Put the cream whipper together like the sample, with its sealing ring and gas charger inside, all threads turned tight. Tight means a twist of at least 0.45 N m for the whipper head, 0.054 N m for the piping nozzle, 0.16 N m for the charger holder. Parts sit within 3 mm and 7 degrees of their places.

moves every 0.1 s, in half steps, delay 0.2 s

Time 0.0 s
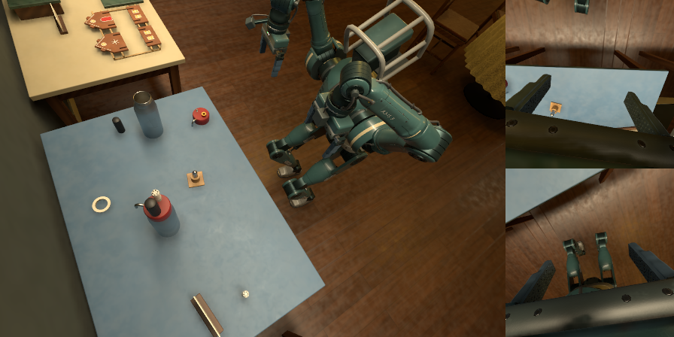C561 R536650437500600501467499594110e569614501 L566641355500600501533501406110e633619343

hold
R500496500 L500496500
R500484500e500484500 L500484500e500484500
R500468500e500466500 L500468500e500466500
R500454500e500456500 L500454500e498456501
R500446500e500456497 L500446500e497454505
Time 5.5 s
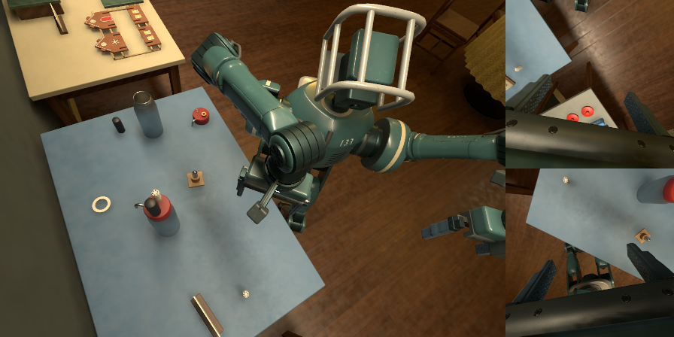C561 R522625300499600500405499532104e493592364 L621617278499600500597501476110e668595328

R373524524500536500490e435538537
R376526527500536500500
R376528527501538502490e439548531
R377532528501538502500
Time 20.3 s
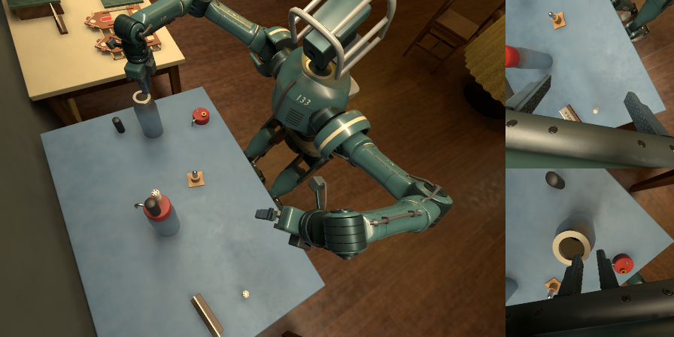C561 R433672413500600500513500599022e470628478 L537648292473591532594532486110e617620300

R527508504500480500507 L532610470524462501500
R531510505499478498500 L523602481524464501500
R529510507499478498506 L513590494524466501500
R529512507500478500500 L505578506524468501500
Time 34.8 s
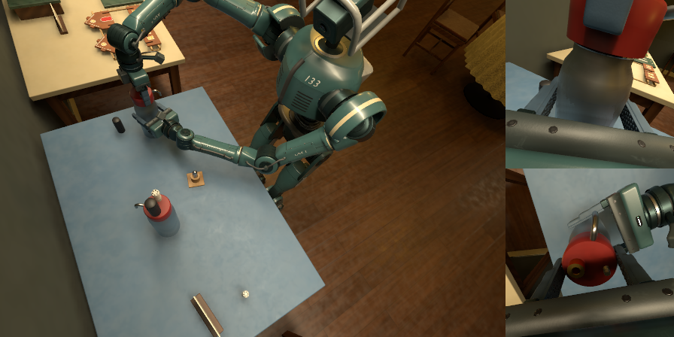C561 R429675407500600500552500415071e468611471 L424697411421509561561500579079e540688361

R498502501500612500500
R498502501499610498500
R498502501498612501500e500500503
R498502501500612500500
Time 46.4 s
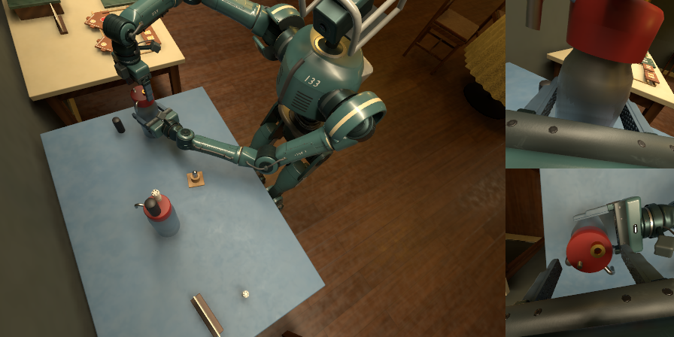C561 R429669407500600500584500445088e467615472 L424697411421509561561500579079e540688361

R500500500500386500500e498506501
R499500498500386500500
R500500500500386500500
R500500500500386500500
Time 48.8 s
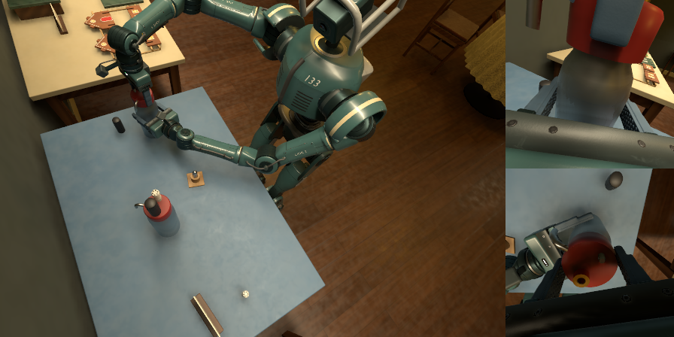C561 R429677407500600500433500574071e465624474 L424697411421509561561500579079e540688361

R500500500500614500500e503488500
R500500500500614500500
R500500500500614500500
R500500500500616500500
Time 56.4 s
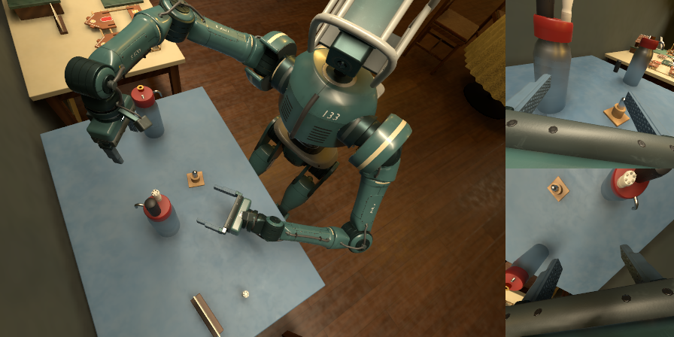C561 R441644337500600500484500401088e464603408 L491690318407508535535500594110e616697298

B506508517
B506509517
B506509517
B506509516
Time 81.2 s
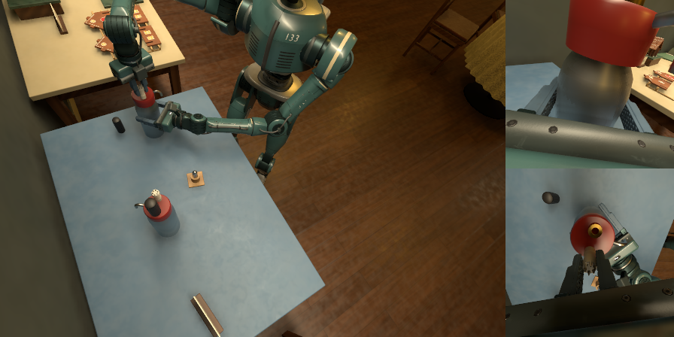C561 R432665403500600500575500566019e422618477 L424697409404508525525500597079e551693406

R500500500500612500500
R500500500500614500500
R498500501500612500500e504486502
R498500501500612500500
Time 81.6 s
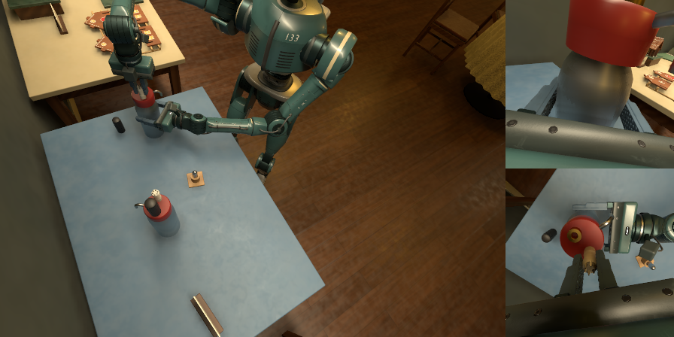C561 R432665403500600500599500487019e423616478 L424697409404508525525500597079e551693406

R500500500500614500500
R499500498500614500500
R499500498500612500500
R498500501500612500500e504486499
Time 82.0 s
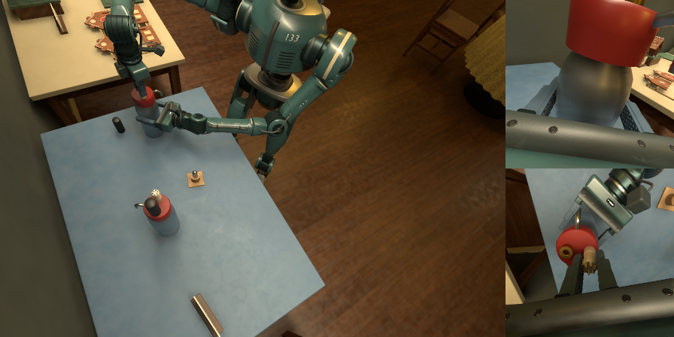C561 R432665403500600500564500423019e423614478 L424697409404508525525500597079e551693406

R498500501500612500500
R500500500502612499500
R500500500502614499500
R500500500500610500500
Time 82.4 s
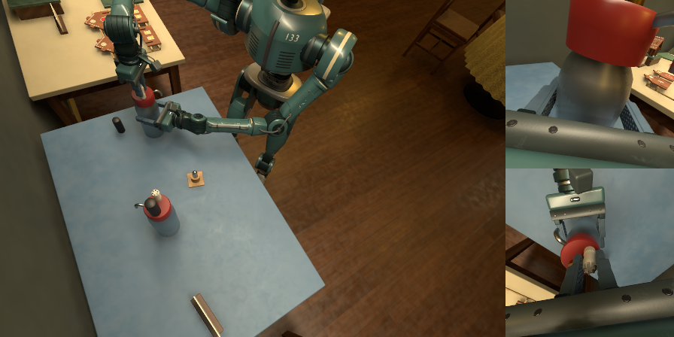C561 R432665403500600500474500403019e424612478 L424697409404508525525500597079e551693406

R498500501500588500500e506486500
R498500501502564499500
R500500500500534500500
R500500500500512500500
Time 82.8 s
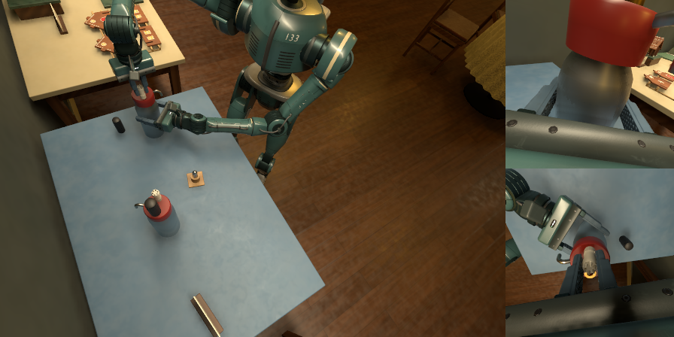C561 R432665403500600500414500449019e425610478 L424697409404508525525500597079e551693406

hold
hold
R500500500500498500511
hold
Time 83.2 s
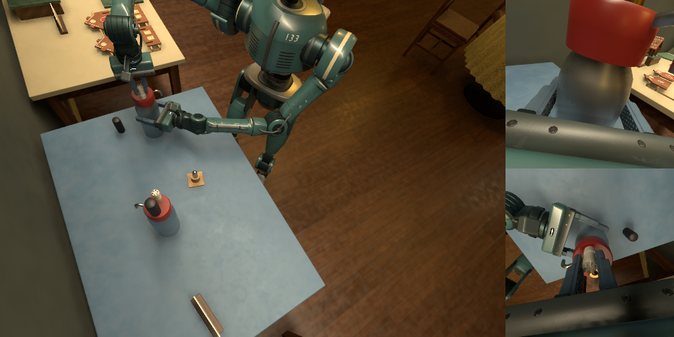C561 R432665403500600500407500464019e425609478 L424697409404508525525500597079e551693406

hold
hold
R500500500500496500500
R500500500500478500500
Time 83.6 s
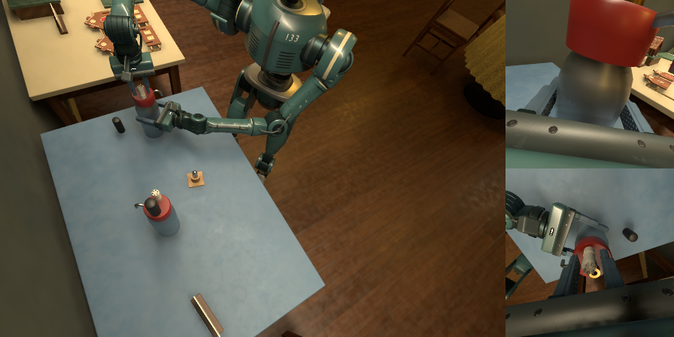C561 R432665403500600500407500463030e425609478 L424697409404508525525500597079e551693406

R500500500500452500500
R498500501500422500500
R498500501500400500500
R500500500500390500500
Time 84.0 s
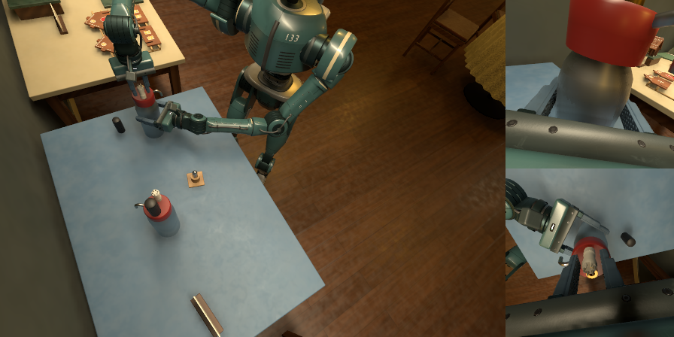C561 R432665403500600500415500447030e425610478 L424697409404508525525500597079e551693406

R500500500500388500500e497506500
R498500501500388500500
R501500502500388500500
R500502500500386500500
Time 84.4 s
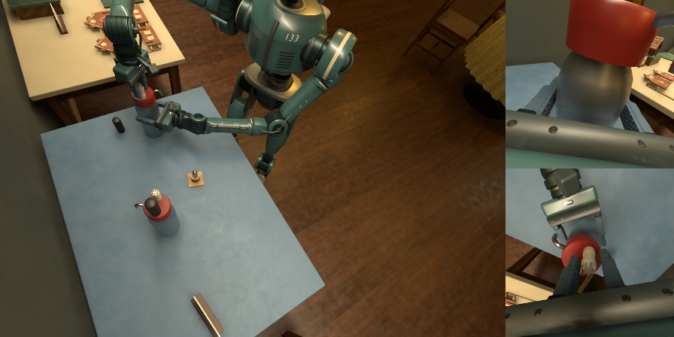C561 R432665403500600500479500402030e424612478 L424697409404508525525500597079e551693406

R500500500498386501500
R498500501498388501500e498504501
R500500500500388500500
R502500499500386500500
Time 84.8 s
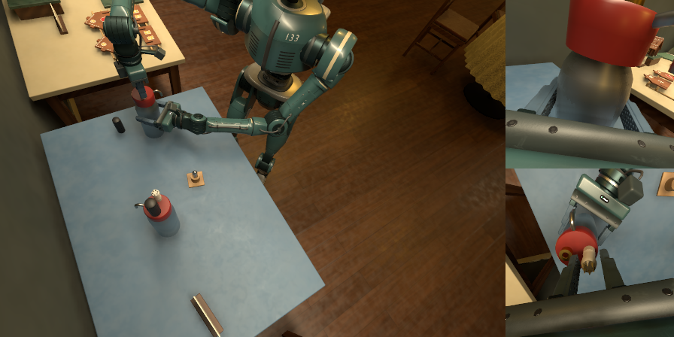C561 R432665403500600500560500420030e423615478 L424697409404508525525500597079e551693406

R500500500500386500500
R498500501500386500500
R498500501500388500500e498506501
R500500500500388500500
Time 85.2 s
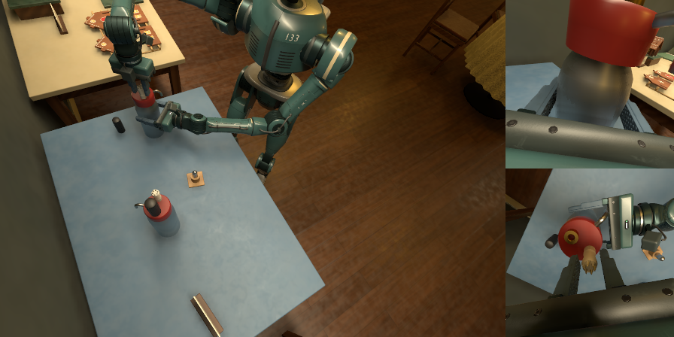C561 R432665403500600500600500492030e423617478 L424697409404508525525500597079e551693406

R500500500500388500500
R500500500500388500500e498506501
R500500500500388500500
R501500502500388500500
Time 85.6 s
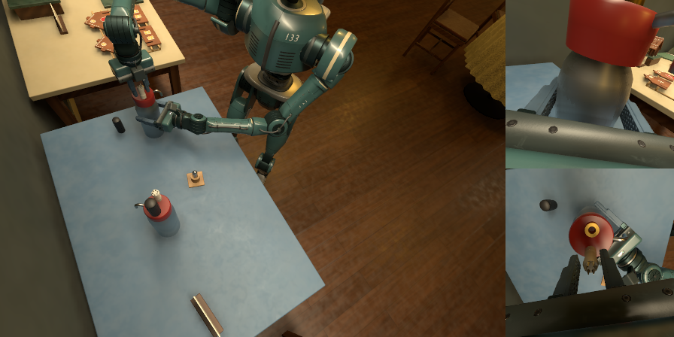C561 R432665403500600500572500570030e422618477 L424697409404508525525500597079e551693406

R500500500500392500500
R500500500500412500500e500500500
R500500500500436500482
R500498500500466500500
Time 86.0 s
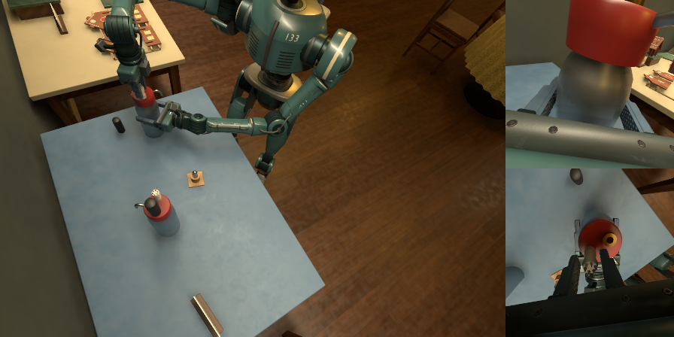C561 R432665403500600500496500600030e422620477 L424697409404508525525500597079e551693406

hold
R500500500
R500500500500504500500
R500500500500522500500
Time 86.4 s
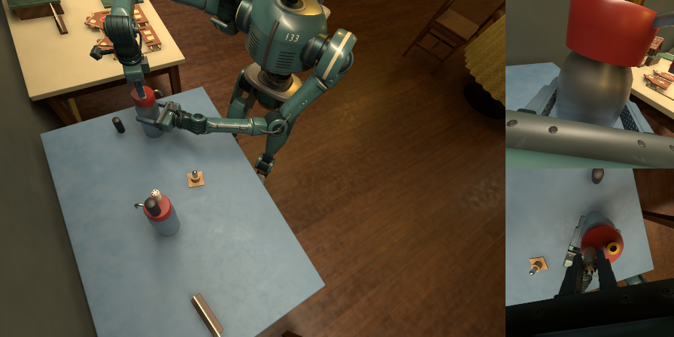C561 R431665403500600500467500594020e422620477 L424697409404508525525500597079e551693406

R500500500500548500500
R500500500500578500500
R500500500500600500500
R500500500500610500500e503488503
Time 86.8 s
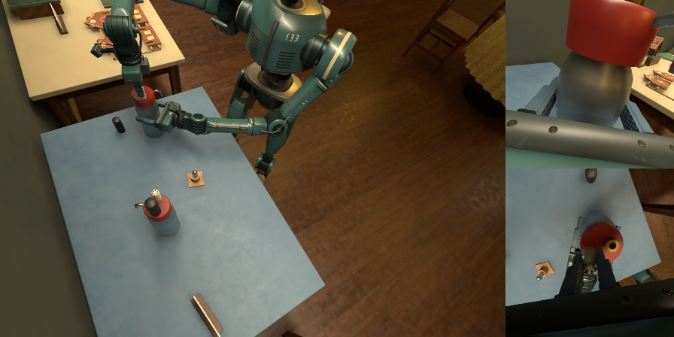C561 R432665403500600500484500599019e422620477 L424697409404508525525500597079e551693406

R500500500500612500500
R500500500500614500500
R500500500500614500500
R500500500500612500500e503488503
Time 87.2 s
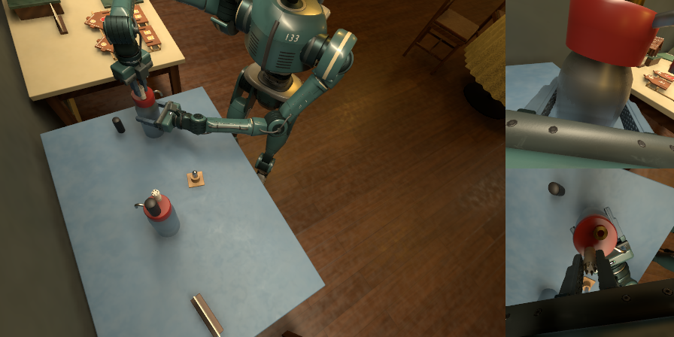C561 R432665403500600500560500580019e422618477 L424697409404508525525500597079e551693406

R500500500500612500500
R500500500500612500500
R499500498500612500500
R499500498500614500500
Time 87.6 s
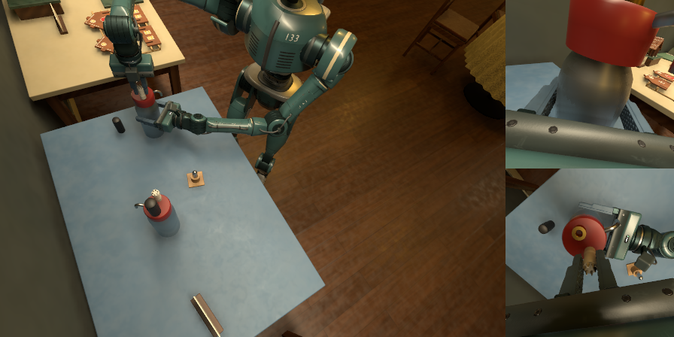C561 R432665403500600500600500508019e423616478 L424697409404508525525500597079e551693406

R499500498500614500500e504486499
R499500498500612500500
R497500500500612500500
R497500500500612500500
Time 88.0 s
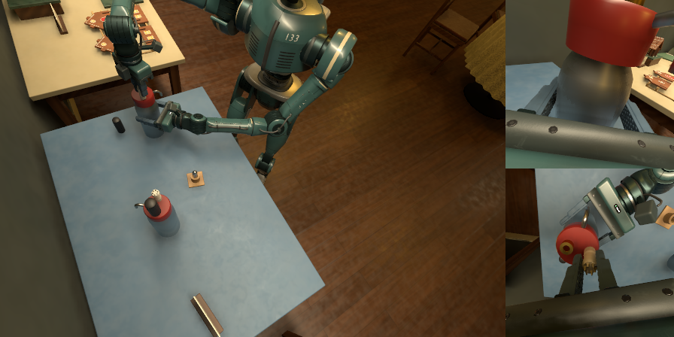C561 R432665403500600500571500430019e423615478 L424697409404508525525500597079e551693406

R498500501500614500500e504486499
R498500501500614500500
R498500501500614500500
R497500500502612499500
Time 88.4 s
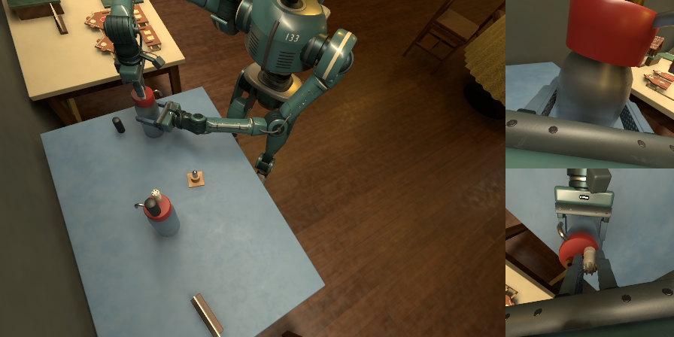C561 R432665403500600500495500400019e424613478 L424697409404508525525500597079e551693406

R499500498502608499500
R500500500502588499500e506486498
R500500500500564500500
R498500501500534500500
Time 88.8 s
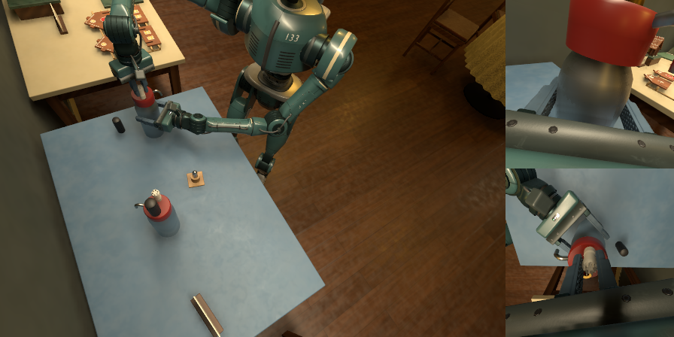C561 R432665403500600500429500430019e424611478 L424697409404509525525500597079e551693406

R498500501
hold
hold
R500500500500500500511
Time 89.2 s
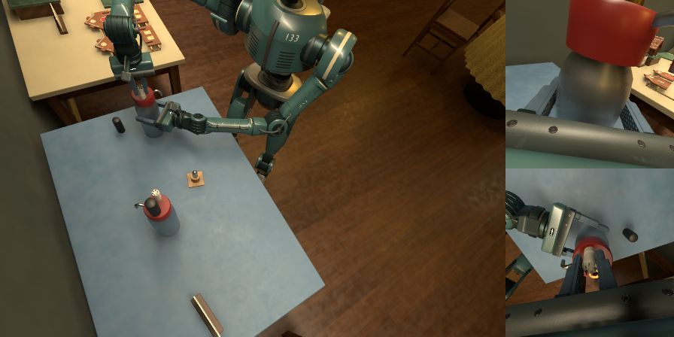C561 R432665403500600500407500463019e425609478 L424697409404508525525500597079e551693406

hold
hold
hold
R500500500500488500500
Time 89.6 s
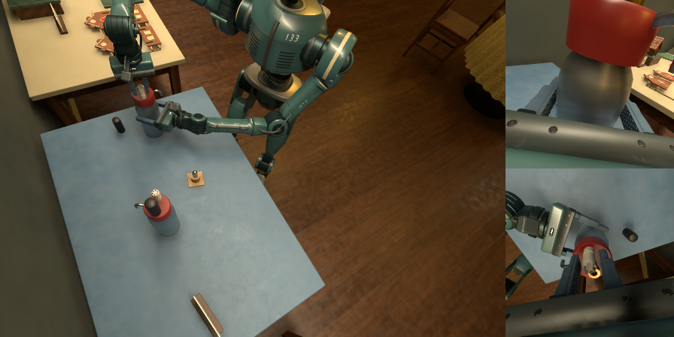C561 R432665403500600500407500463030e425609478 L424697409404508525525500597079e551693406

R500500500500466500500
R500500500500438500500
R500502500500410500500
R498500501501392502500
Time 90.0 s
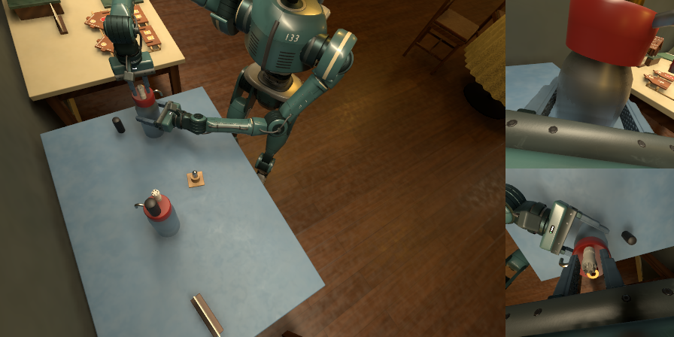C561 R432665403500600500412500452030e425610478 L424697409404508525525500597079e551693406

R498500501501388502500e499506498
R500500500500388500500
R500500500500388500500
R500500500500388500500
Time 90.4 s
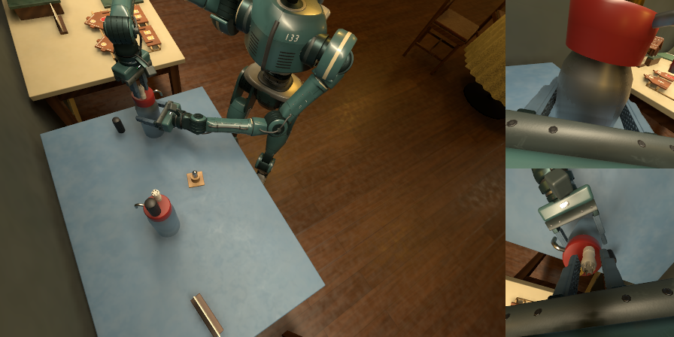C561 R431666403500600500468500405030e424612478 L424697409404508525525500597079e551693406

R500500500500386500500
R501500502500388500500e498504501
R500500500500388500500
R500500500500388500500
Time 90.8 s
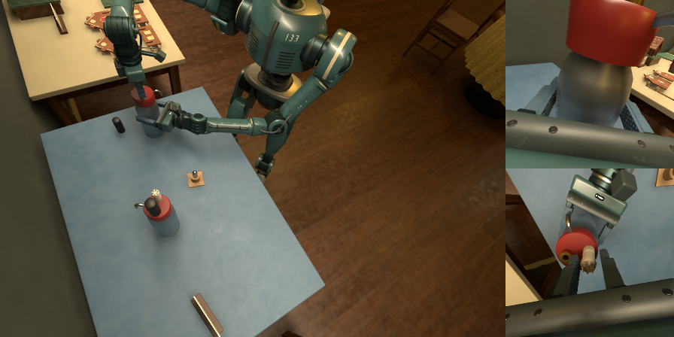C561 R432666403500600500551500414030e423615478 L424697409404508525525500597079e551693406

R498500501499388498500
R500500500499388498500
R500500500500386500500e498504501
R500500500500388500500
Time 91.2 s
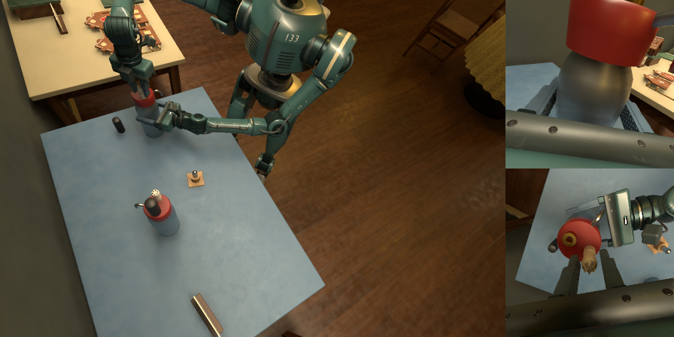C561 R432666403500600500598500481030e423617478 L424697409404508525525500597079e551693406

R500498500500388500500
R500500500500388500500
R500502500500386500500e498506501
R500500500500388500500
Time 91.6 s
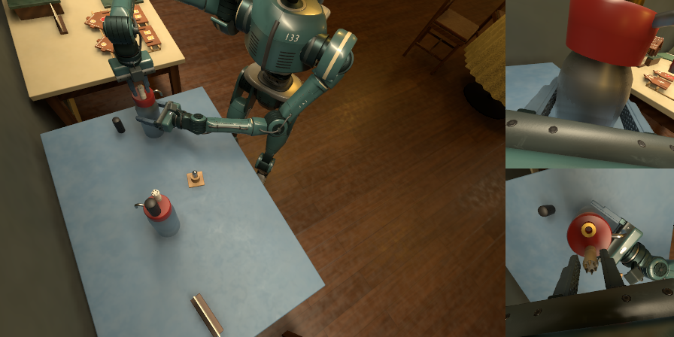C561 R432665403500600500579500561030e422618477 L424697409404508525525500597079e551693406

R500500500500388500500
R500500500500400500500
R501500502500422500500
R501500502500452500482e501494502
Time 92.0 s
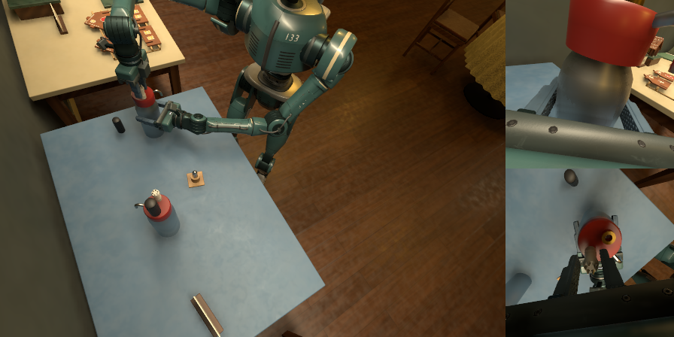C561 R432665403500600500507500600030e422620477 L424697409404508525525500597079e551693406

R498500501500480500500
hold
hold
hold
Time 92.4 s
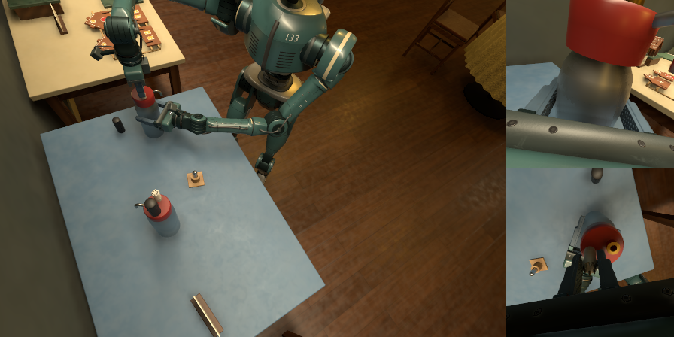C561 R432666403500600500467499594020e422620477 L424697409404508525525500597079e551693406

hold
R500500500500514500500
R500500500500536500500
R500500500500564500500
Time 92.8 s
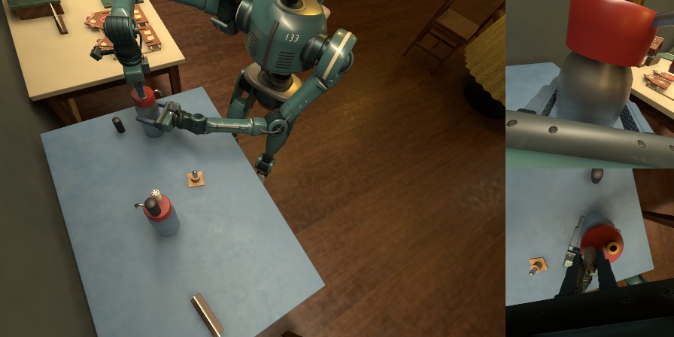C561 R432666403500600500467500595019e422620477 L424697409404508525525500597079e551693406

R500500500500592500500
R500500500500608500500
R500500500498614501500
R500500500498614501500e503488503
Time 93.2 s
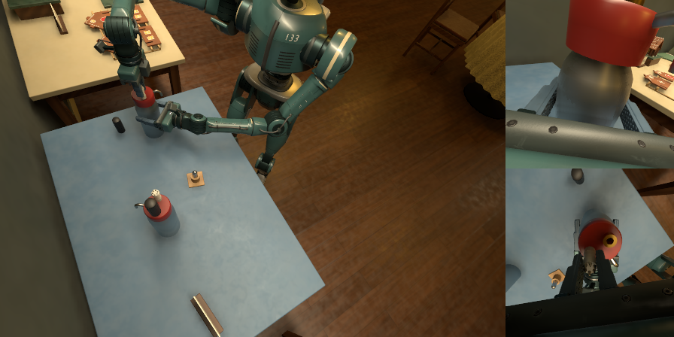C561 R432666403500600501513499599019e422619477 L424697409404508525525500597079e551693406

R499500498500616500500
R499500498500614500500
R500500500498614501500
R500500500498614501500e503488503
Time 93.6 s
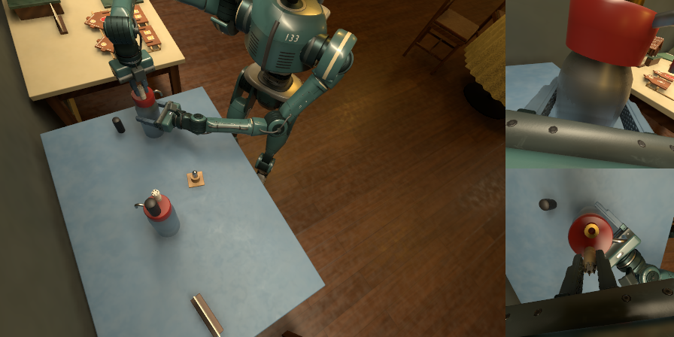C561 R432666403500600501577500563019e422618477 L424697409404508525525500597079e551693406

R499500498500616500500
R499500498500614500500
R498500501500614500500
R498500501500614500500e503488500
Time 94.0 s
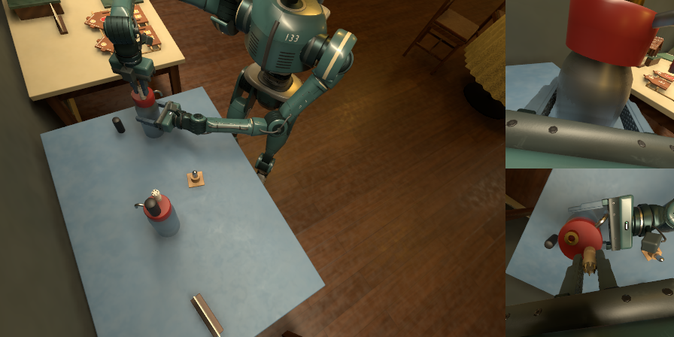C561 R432666403500600500596500472019e423616478 L424697409404508525525500597079e551693406

R500500500501612502500
R499500498501608502500
R497500500500604500500
R498500501500598500500e504486499
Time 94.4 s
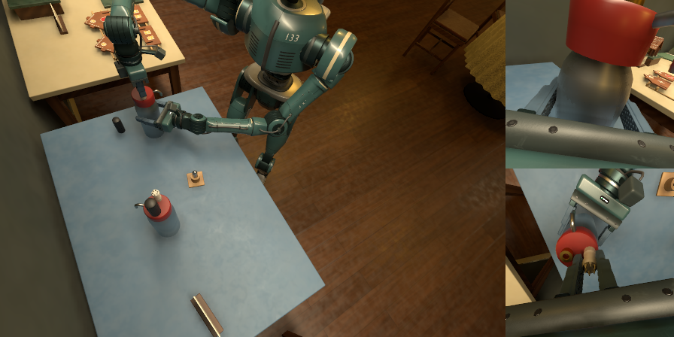C561 R432666403500600500542500409019e423614478 L424697409404508525525500597079e551693406

R498500501502594499500
R500500500502584499500
R500500500500568500500
R500500500500548500500
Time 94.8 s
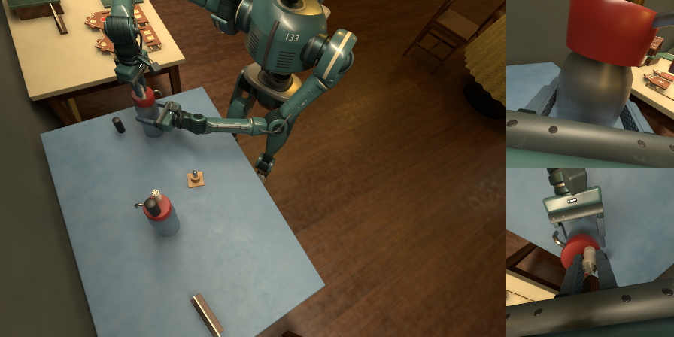C561 R432666403500600500469500405020e424612478 L424697409404508525526500597079e551693406

hold
R500500500500506500500
hold
hold
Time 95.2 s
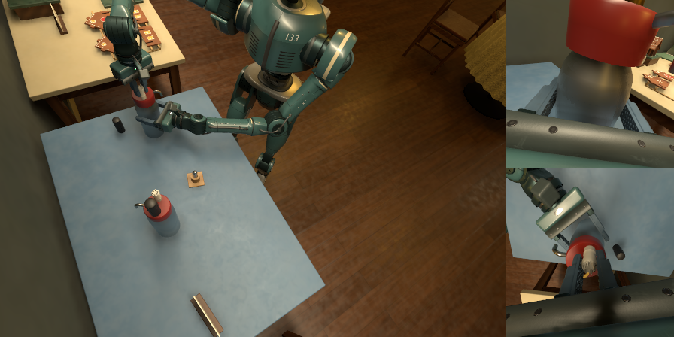C561 R432666403500600500438500421019e424611478 L424697409404508526526500597079e551693406

R500498500500502500511
hold
hold
hold
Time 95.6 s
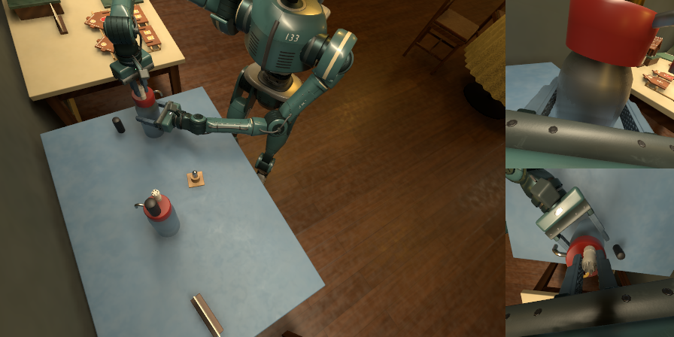C561 R432666403500600500438500422023e424611478 L424697409404508526526500597079e551693406

R500494500
R500482500
R500468500
R500458500
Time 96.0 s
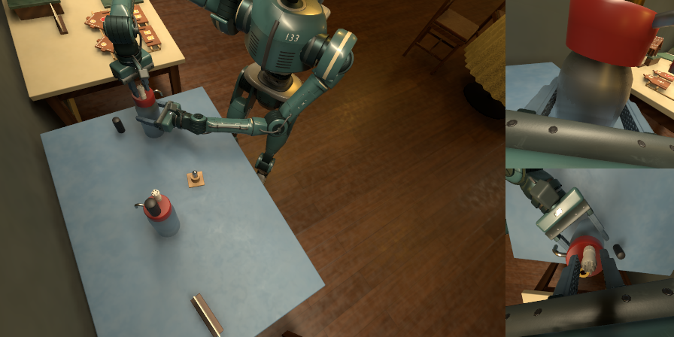C561 R432665403500600500438500422030e424611478 L424697409404508525525500597079e551693406

R504462489
R508476472
R521496451500500500503
R537516429
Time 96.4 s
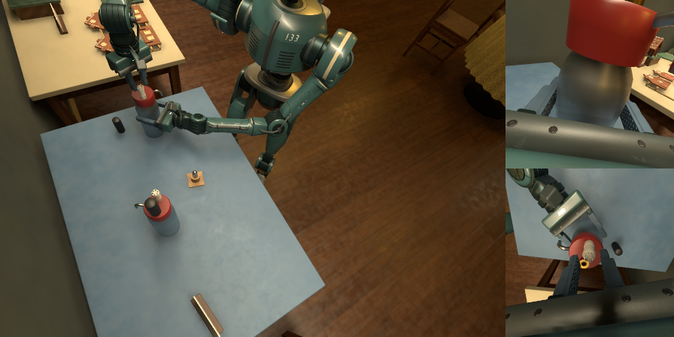C561 R432657402500600500437500422030e425608477 L424697409404508525525500597079e551693406

R554532415e534496416
R565544410
R571552414498492501504
R575560418498474501500
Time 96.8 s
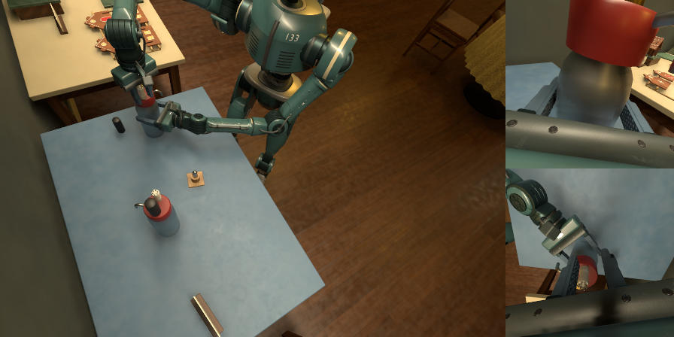C561 R440660388500600500438500422033e431607463 L424697409404508525525500597079e551693406

R579564423500452500503
R578568428500428500500
R578576434497420500500
R574582442497426500500
